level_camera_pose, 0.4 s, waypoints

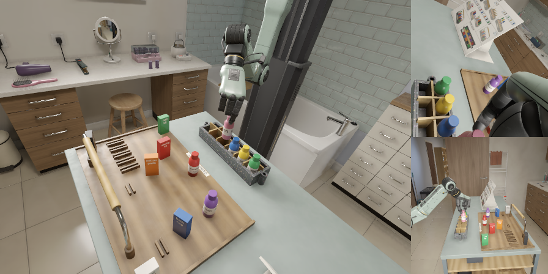R 131 363 601, 0 100 0, -8 0 -100, 9, tips 20 36 149, 22 73 150, 8 54 75, -14 52 67. Base. Camera 527, 7 61 79, 99 -12 0
R533591400500600500492500400009t500500500i500500500m500500500r500500500 B500500500

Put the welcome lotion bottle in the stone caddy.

R533601400500600500493500400000t502511497i501490497m500500501r500499500
